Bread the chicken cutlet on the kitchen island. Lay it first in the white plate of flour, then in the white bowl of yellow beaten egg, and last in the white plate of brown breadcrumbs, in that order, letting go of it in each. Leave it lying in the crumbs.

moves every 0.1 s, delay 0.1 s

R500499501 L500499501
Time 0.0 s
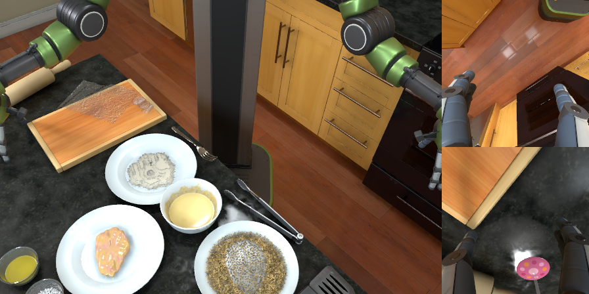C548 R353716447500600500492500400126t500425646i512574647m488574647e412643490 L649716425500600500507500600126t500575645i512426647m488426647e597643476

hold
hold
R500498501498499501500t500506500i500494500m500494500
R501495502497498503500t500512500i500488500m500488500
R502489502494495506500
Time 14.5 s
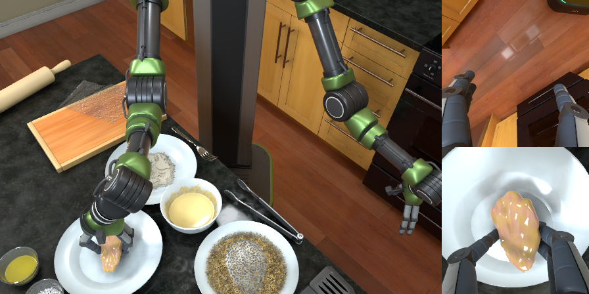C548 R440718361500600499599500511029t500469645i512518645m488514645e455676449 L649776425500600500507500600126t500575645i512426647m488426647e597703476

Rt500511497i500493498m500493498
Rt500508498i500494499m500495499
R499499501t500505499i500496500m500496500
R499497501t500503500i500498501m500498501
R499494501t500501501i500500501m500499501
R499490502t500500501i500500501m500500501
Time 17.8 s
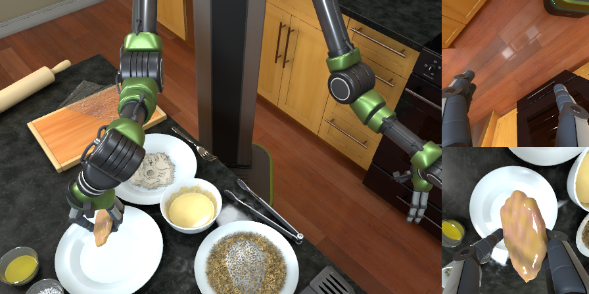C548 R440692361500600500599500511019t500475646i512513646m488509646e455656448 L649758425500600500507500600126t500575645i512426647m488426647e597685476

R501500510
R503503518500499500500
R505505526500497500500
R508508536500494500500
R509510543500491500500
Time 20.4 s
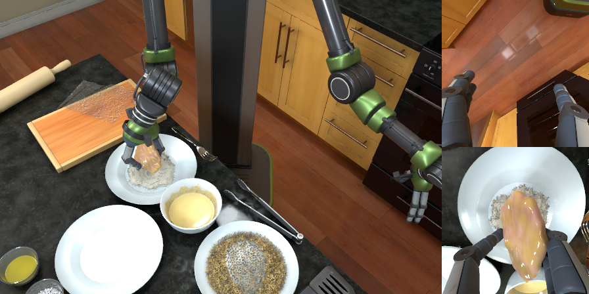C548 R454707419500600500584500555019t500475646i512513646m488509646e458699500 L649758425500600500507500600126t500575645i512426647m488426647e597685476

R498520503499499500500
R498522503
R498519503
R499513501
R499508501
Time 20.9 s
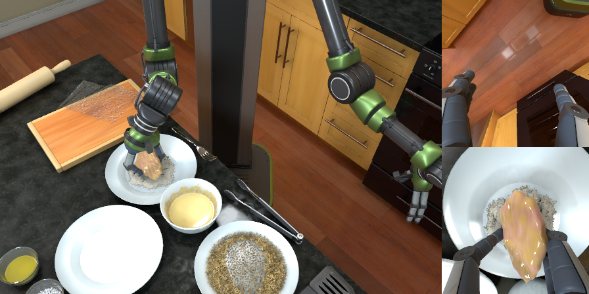C548 R454715420500600500583500556019t500475646i512513646m488509646e457701505 L649758425500600500507500600126t500575645i512426647m488426647e597685476

hold
R499501501500500499500
hold
hold
hold
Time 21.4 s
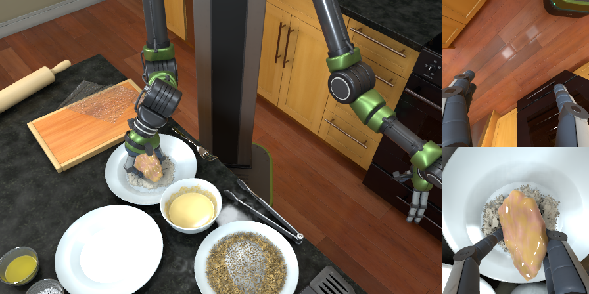C548 R454717420501600500583500556019t500475646i512513646m488509646e457701506 L649758425500600500507500600126t500575645i512426647m488426647e597685476

hold
hold
Ri500499500
Rt500496500i500506501m500507502
R500500502t500482501i500525503m500527504
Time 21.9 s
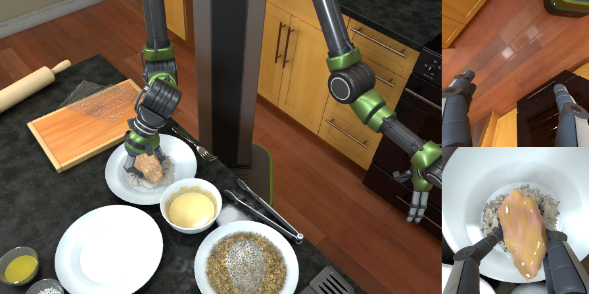C548 R454717420501600500583500556020t500474646i512513647m488510646e457701506 L649758425500600500507500600126t500575645i512426647m488426647e597685476

Rt500469500i500535502m500542502
Rt500470499i500540499m500543498
Ri500533496m500536495
Rm500521496
Ri500508499m500507499
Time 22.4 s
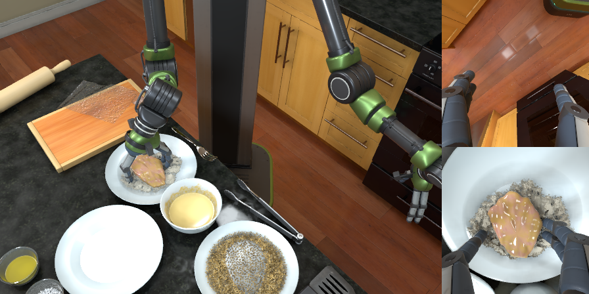C548 R454717420501600500583500556098t500442646i512557647m488557647e457701506 L649758425500600500507500600126t500575645i512426647m488426647e597685476

Ri500501500
R500499501i500498501m500497501
R501499502i500498500
R502499503
R502499503i500499500
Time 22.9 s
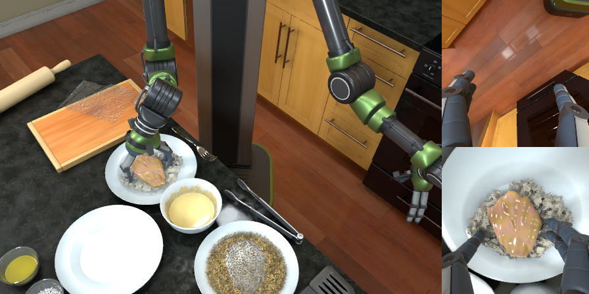C548 R454717420501600500583500556102t500440645i512560647m488559647e457701506 L649758425500600500507500600126t500575645i512426647m488426647e597685476

R503500503
R503500503
R503500504
R503499504
R502499504
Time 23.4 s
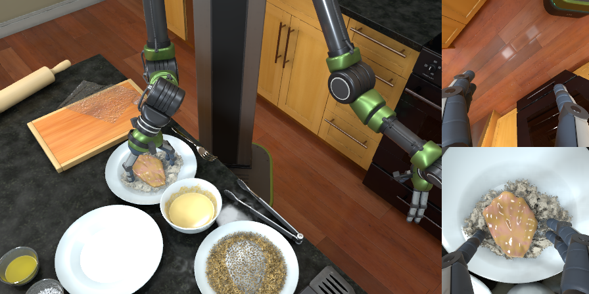C548 R456717421501600500583500556102t500440645i512559647m488559647e457702506 L649758425500600500507500600126t500575645i512426647m488426647e597685476

R502499504
R500500505
R499500505
R498500505
R497499505
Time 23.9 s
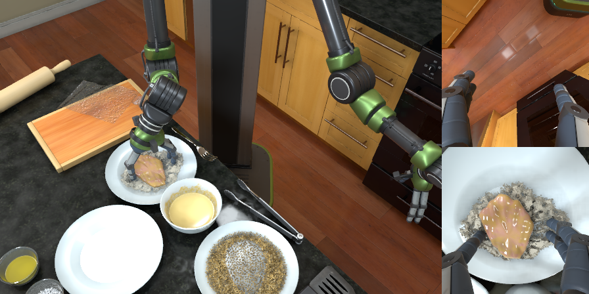C548 R457717423501600500583500556102t500440645i512559647m488559647e457702508 L649758425500600500507500600126t500575645i512426647m488426647e597685476

R497500505
R497500504
hold
hold
hold
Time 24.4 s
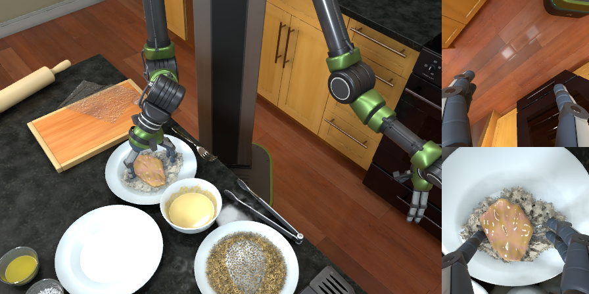C548 R456717424501600500583500556102t500440645i512559647m488559647e457702509 L649758425500600500507500600126t500575645i512426647m488426647e597685476

hold
hold
hold
hold
hold
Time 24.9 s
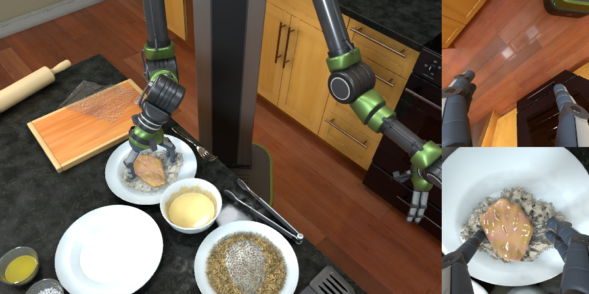C548 R456717424501600500583500556102t500440645i512559647m488559647e457702509 L649758425500600500507500600126t500575645i512426647m488426647e597685476

hold
hold
hold
hold
hold
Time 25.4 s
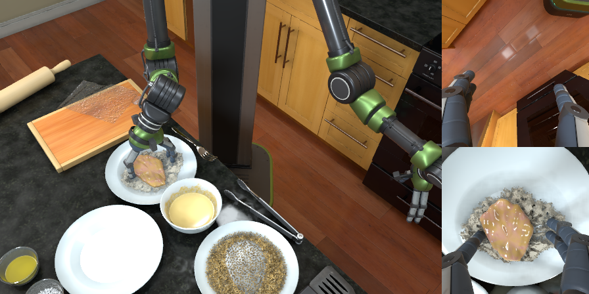C548 R456717424501600500583500556102t500440645i512559647m488559647e457702509 L649758425500600500507500600126t500575645i512426647m488426647e597685476

R498499501500499500500t500501500i500499500
R497499500500498500500t500505501i500496501m500497501
R496499499500495500500t500502500i500498500m500498500
R496498498500493501500t500505500i500496500m500497500
R496498499500493501500t500499500i500500499m500499500
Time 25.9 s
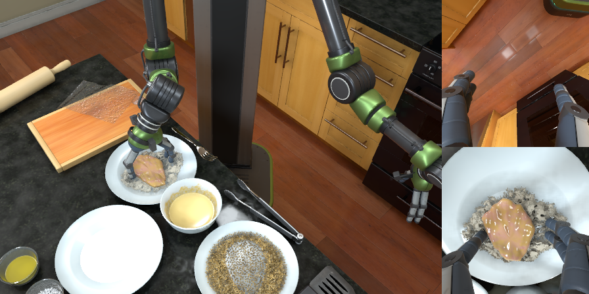C548 R455717423500600500580500560096t500443646i512556647m488557647e457702509 L649758425500600500507500600126t500575645i512426647m488426647e597685476

R496499499500494500500i500501500
R497499500m500501500
Ri500501500
hold
hold
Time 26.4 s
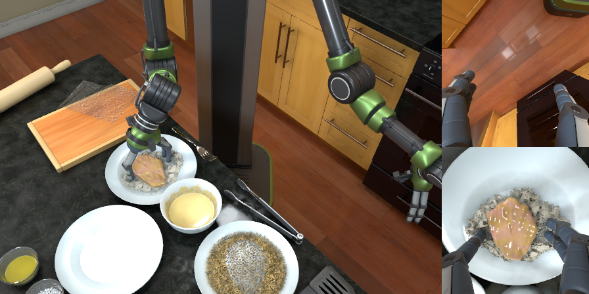C548 R454717423500600500577500564098t500442646i512557647m488557647e456702509 L649758425500600500507500600126t500575645i512426647m488426647e597685476

hold
hold
hold
hold
R500501501t500503500i500495500m500497500
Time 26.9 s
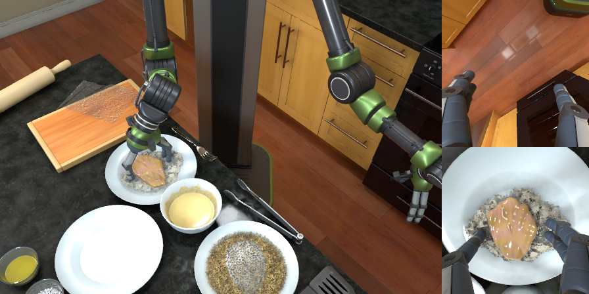C548 R454717423500600500577500564098t500442646i512557646m488557647e456702509 L649758425500600500507500600126t500575645i512426647m488426647e597685476

R500502502t500511500i500488500m500489500
R500503502i500488500
Rt500511499i500488500m500489499
R499501501t500511499i500488500m500489499
Rt500512500i500488500m500489500
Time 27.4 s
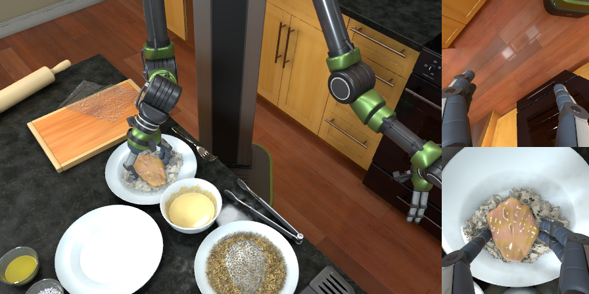C548 R455717423500600500577500564075t500453645i512544646m488545647e456702510 L649758425500600500507500600126t500575645i512426647m488426647e597685476

Rt500512500i500488500m500488500
R499500501t500512500i500488500m500488500
Rt500503500i500498500m500498500
Rt500509499i500493499m500493499
Rt500515497i500489498m500489498
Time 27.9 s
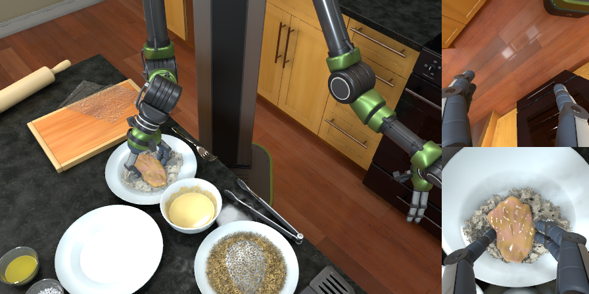C548 R455717423500600500577500564060t500461646i512538647m488538647e456702510 L649758425500600500507500600126t500575645i512426647m488426647e597685476

Rt500517497i500486498m500487498
Rt500515497m500488498
Rt500514497i500487498m500488498
Ri500487498m500487498
Rt500513498
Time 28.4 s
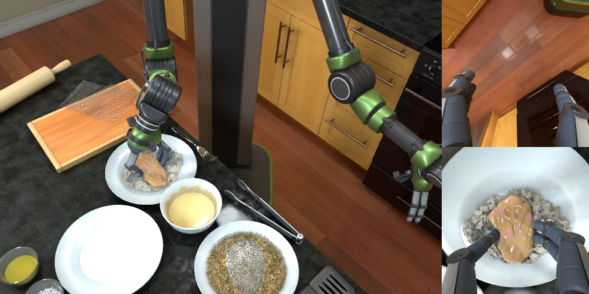C548 R455718423500600500577500564048t500468644i512534646m488534646e456702510 L649758425500600500507500600126t500575645i512426647m488426647e597685476

Ri500487498
Rt500513498m500488498
Rt500513497
Ri500488498m500488498
Rt500513497m500488498
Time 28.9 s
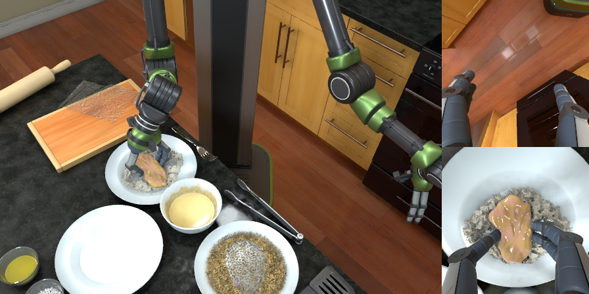C548 R455717423500600500577500564045t500470645i512532647m488532646e456702510 L649758425500600500507500600126t500575645i512426647m488426647e597685476

Ri500488498
hold
hold
hold
hold
